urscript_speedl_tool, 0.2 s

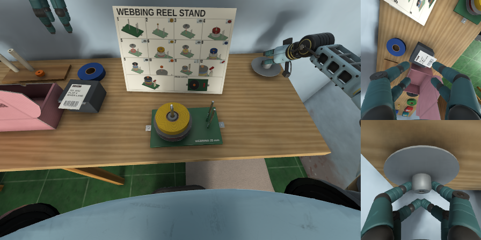R 413 451 584, -7 74 66, -99 1 -12, 31, tips 19 -22 130, 19 25 131, -19 6 126, -19 -5 125. L -318 203 413, -15 99 -7, 42 0 -91, 43, tips 19 29 131, 19 -29 131, -19 -29 131, -19 29 131. Base. Camera 1304, 0 87 49, 100 0 0

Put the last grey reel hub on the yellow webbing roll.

speedl(in_tool([0.052, -0.029, -0.215, -0.34, 0.00, -0.38]), a=5) # right
rq_move(218) # right
set_thumb([0.000, 0.000, 0.000]) # right
set_index([0.000, 0.000, 0.000]) # right
set_middle([0.000, 0.000, 0.000]) # right
set_ring([0.000, 0.000, 0.000]) # right
speedl(in_tool([0.000, 0.000, 0.000, 0.00, 0.00, 0.00]), a=5) # left
rq_move(159) # left
set_thumb([0.000, 0.000, 0.000]) # left
set_index([0.000, 0.000, 0.000]) # left
set_middle([0.000, 0.000, 0.000]) # left
set_ring([0.000, 0.000, 0.000]) # left
set_base([0.000, 0.000, 0.00])
